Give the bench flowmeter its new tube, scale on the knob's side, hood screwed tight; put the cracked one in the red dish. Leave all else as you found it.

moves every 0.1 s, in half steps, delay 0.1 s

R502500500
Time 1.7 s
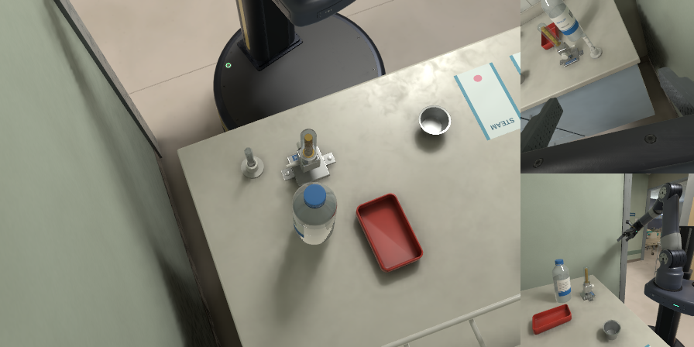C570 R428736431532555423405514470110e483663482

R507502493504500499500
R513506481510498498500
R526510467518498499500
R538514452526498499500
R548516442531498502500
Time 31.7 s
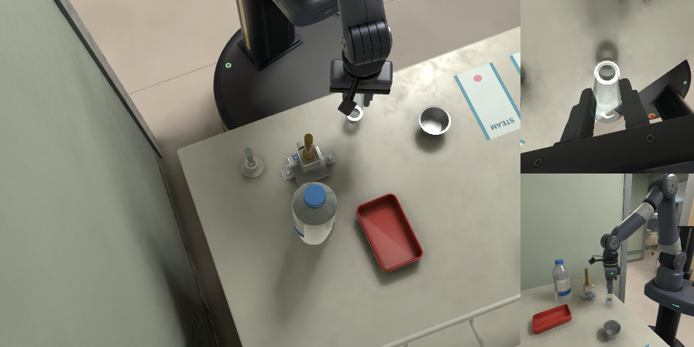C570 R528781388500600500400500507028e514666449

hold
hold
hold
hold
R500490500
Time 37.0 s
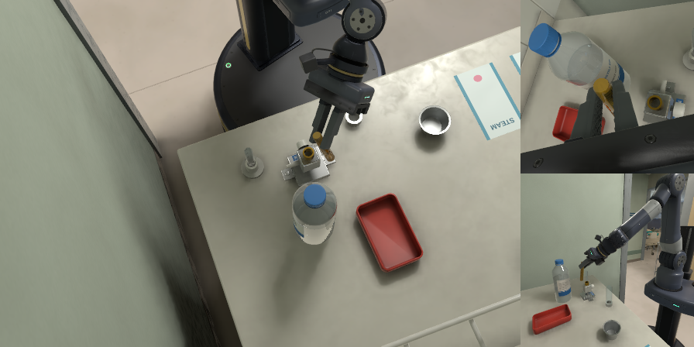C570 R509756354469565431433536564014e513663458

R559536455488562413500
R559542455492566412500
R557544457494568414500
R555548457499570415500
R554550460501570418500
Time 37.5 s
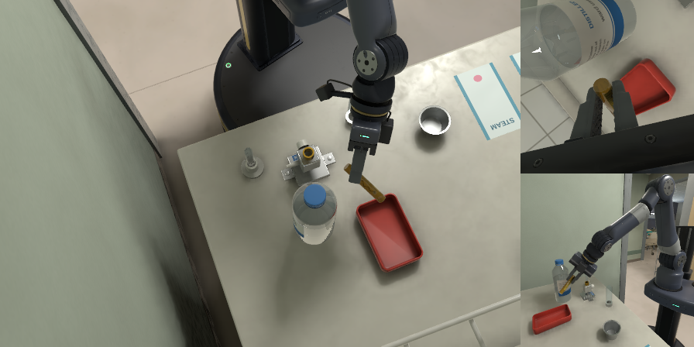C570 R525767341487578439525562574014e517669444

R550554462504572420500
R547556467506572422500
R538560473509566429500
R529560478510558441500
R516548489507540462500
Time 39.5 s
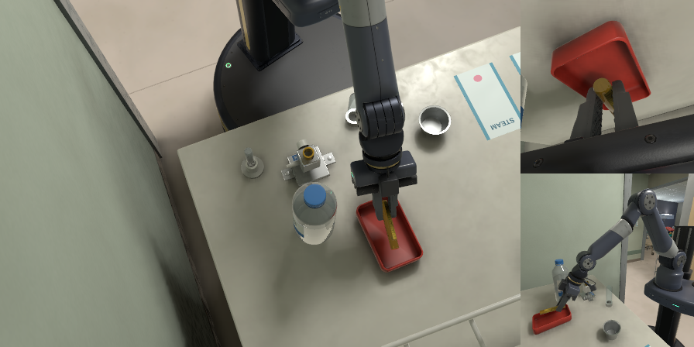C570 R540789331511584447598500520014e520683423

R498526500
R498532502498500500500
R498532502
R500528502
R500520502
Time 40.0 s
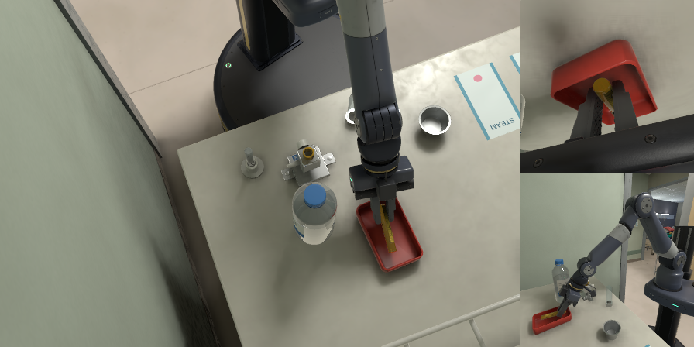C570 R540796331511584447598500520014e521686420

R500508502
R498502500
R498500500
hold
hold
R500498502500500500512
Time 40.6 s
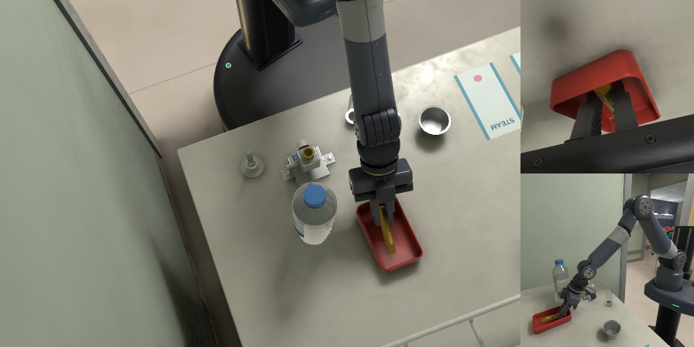C570 R540799330511584447598500520014e521688418

hold
hold
hold
R498492502
R498480502
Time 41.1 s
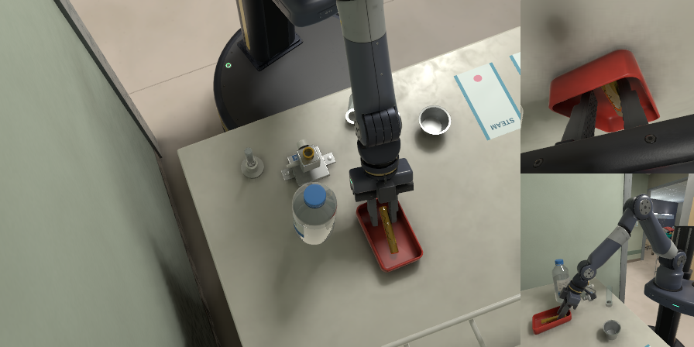C570 R540798330511584447598500520026e521688418

R497462507499494504519
R496442513496486513500
R491430528493470530500
R478426549491450548500
R463430562490436565500
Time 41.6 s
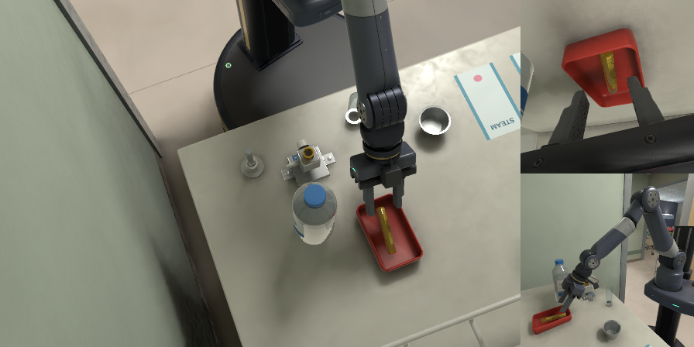C570 R538785335506583445592517536045e520681426

R446438569489432573500
R430444572490430579500
R418448572493430585500
R411454567497432584500
R402458565499434586500
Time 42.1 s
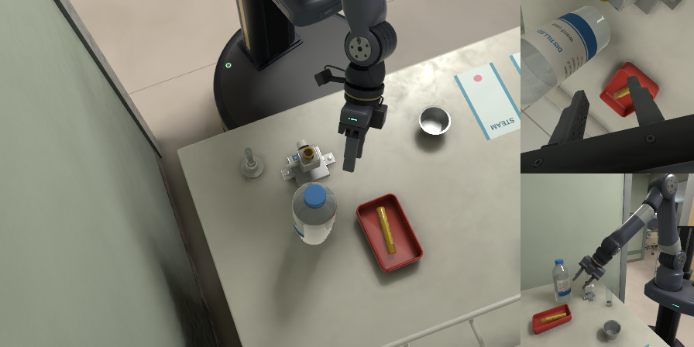C570 R521769353487576436522565573045e516667447

R395464562504438587500
R392470556508442588500
R391482547512446585500
R388496533518450584500
R395514515520456578500
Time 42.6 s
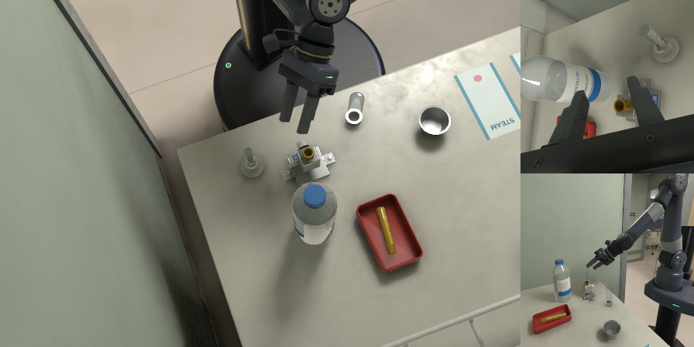C570 R493762368470563428434541563045e508661465

R413534494519464561500
R440546485516476542500
R467540484510488521500
R486526488503494508500
hold
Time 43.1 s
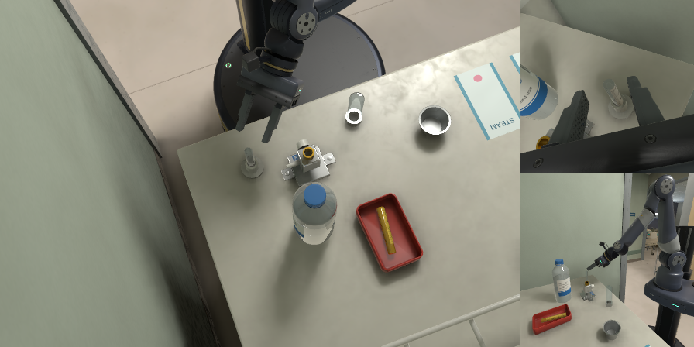C570 R476770366463559428411501546045e504664454

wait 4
R500500500
hold
hold
R497508496
R496518491
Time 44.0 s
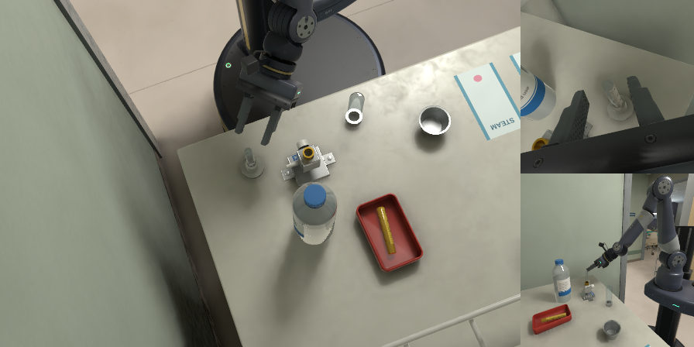C570 R476771365464559428411500545045e503665452

R493532483
R490540481500502502500
R490540481
R493536483500500500500
R496524489
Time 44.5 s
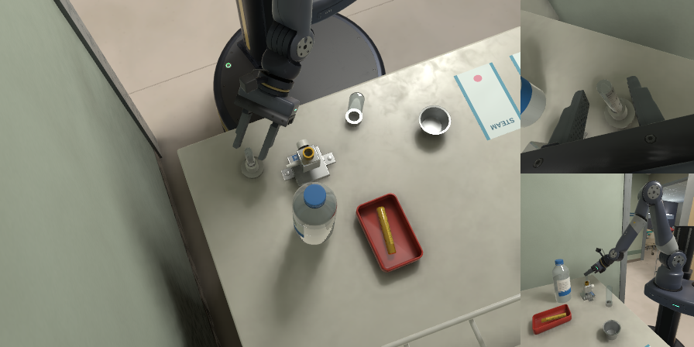C570 R474780361463559428411500546045e501670441

R497512494
R500504498
hold
R500500502
R500500502500500500493
hold
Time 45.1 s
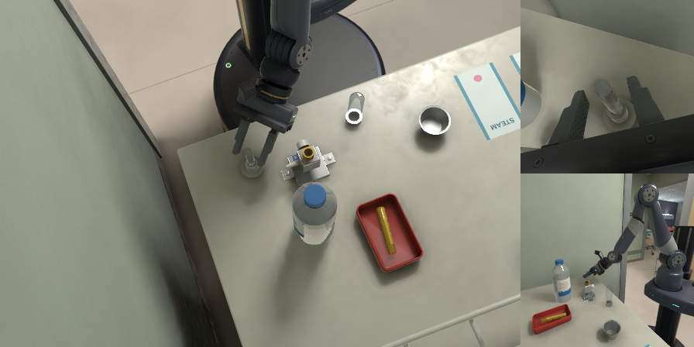C570 R474783359463559428411500546045e500672437

R500498500500500500493
hold
R500498502500500500493
R500500502
R500500502500500500493
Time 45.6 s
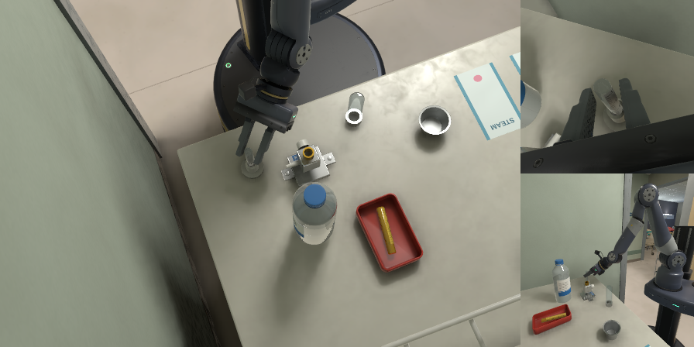C570 R474783359463559428411500546026e500672437

hold
R500498500500500500493
hold
R500500500500500500494
hold
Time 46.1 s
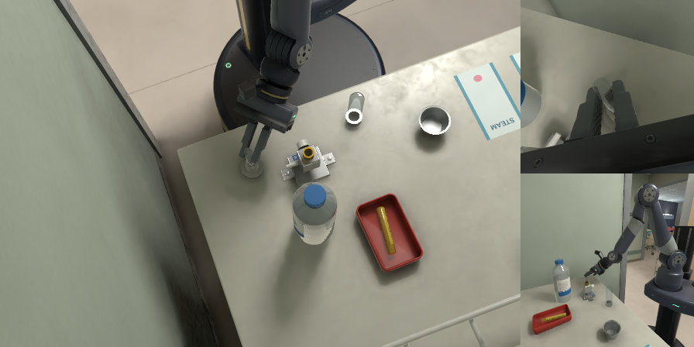C570 R474783359463559428411500546015e500672437

R500500502500500500494
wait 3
R498488500
R498476500
R498458500
R502440500
R512426500496500501500
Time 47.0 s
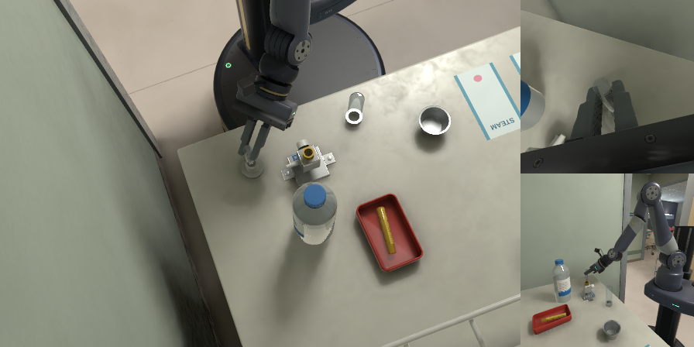C570 R473778359463559428411500546015e501670441

R526420499494500501500
R546424498492502501500
R565434498490500502500
R583452499
R589476500500498498500
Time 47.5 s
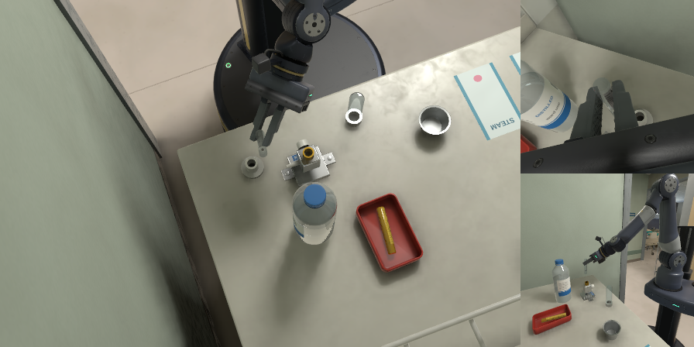C570 R483759359462554425411501546015e506663458

R584502501508498497500
R564520503510500498500
R541524503508500499500
R521520502
R506510501502500500500
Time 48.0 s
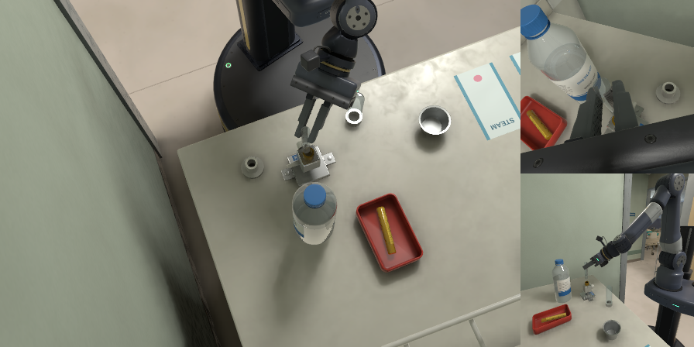C570 R502759359463558427411500546015e512663458

hold
R498500500
hold
hold
R500506502
R500512502
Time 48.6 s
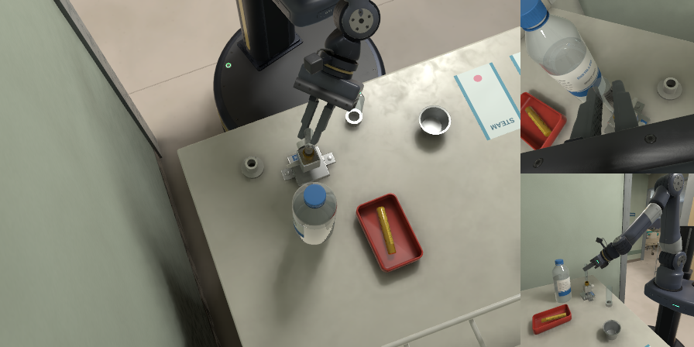C570 R503761360463559428411500546015e513663457

R500512500
R500510500
R498510500
R498508500
R500506502
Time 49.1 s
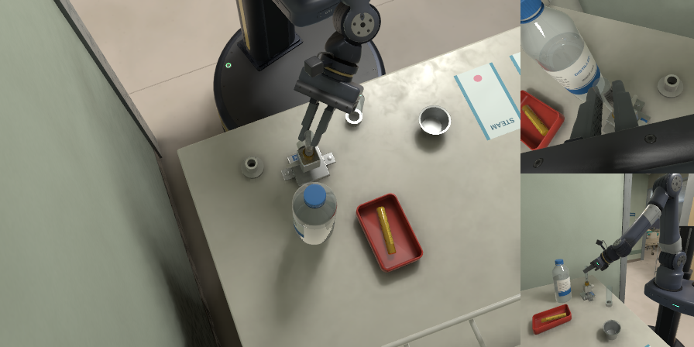C570 R503764360463558428411500546015e513664454

hold
hold
hold
R500506500
R500512500
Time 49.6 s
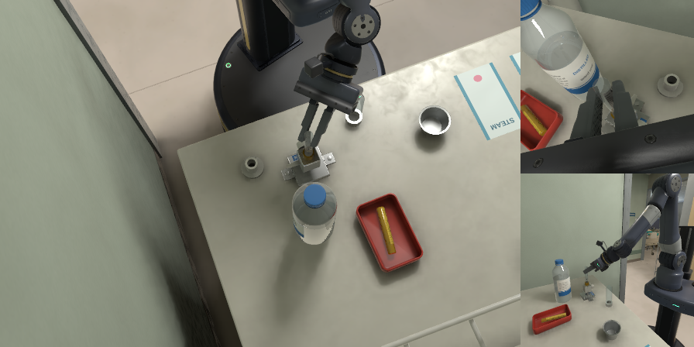C570 R503764360462558428411499546015e513665454

R500516500
R500514500
R500508502
hold
hold
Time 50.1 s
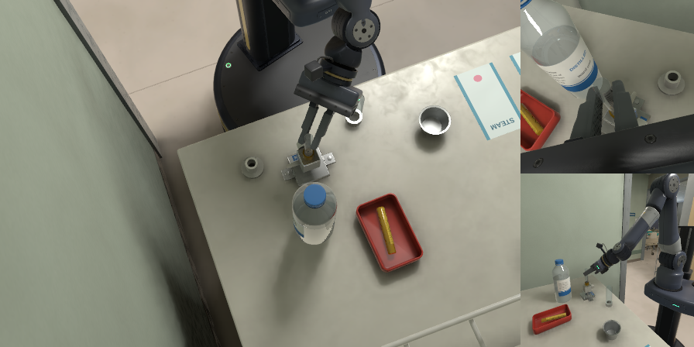C570 R503767360462558428411500546015e514665451

R500502500502500498525
hold
hold
hold
hold
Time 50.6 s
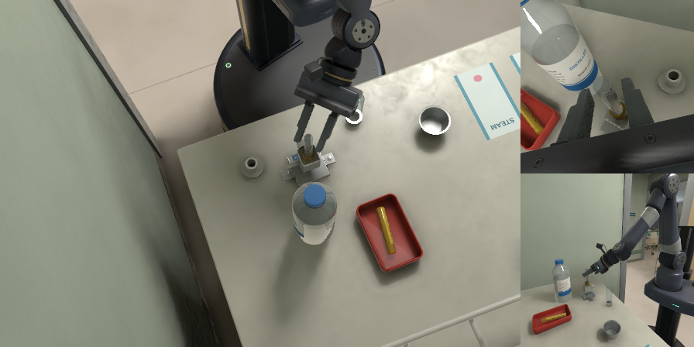C570 R503768360463559428411500546038e514666451

hold
R498498502
R501488506
R504476509500500502513
R510460519503500504500
R515450528507500505500
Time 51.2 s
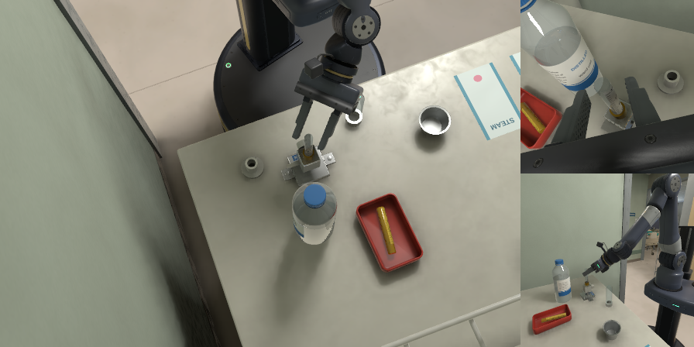C570 R503765361463559428411500546046e514665454

R523450536518500509500
R528464542530500509500
R537482548543496504500
R545498555553492498500
R551512556559486489500
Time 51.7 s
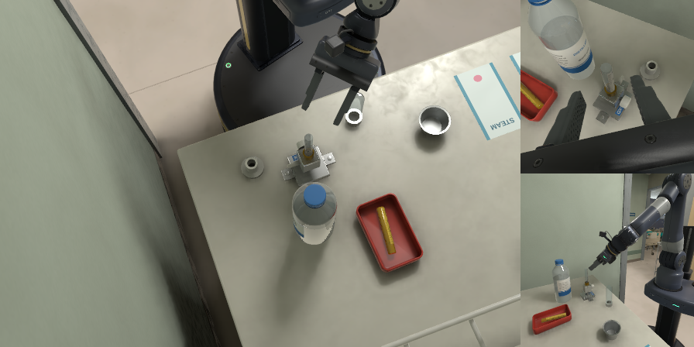C570 R510755371459570442411485543053e512661467

R553522553563482480500
R547528546560478473500
R542534539555478468500
R538538532549480467500
R531540523537482469500
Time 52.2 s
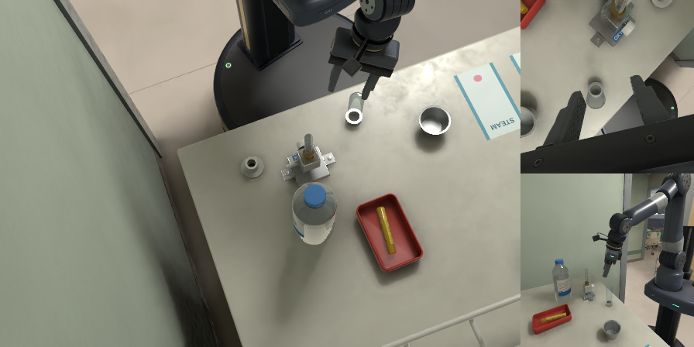C570 R523761384482597482403485518053e513661464

R519536515522488478500
R508528509510496488500
R503518504
R498506500502500498500
R498500500
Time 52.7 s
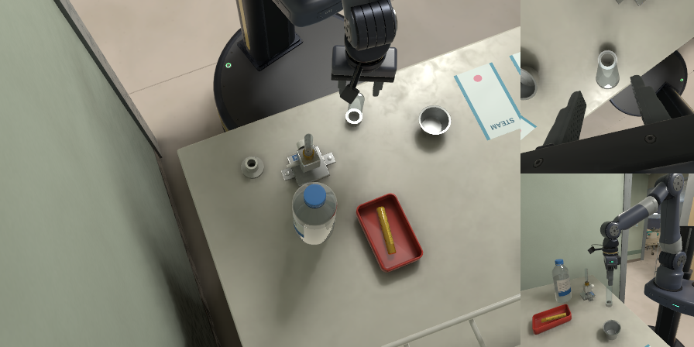C570 R528769388500600500400500507053e513664456

R498500500500500500500
R500502502500500500494
R500514500
R498530500
R498556500
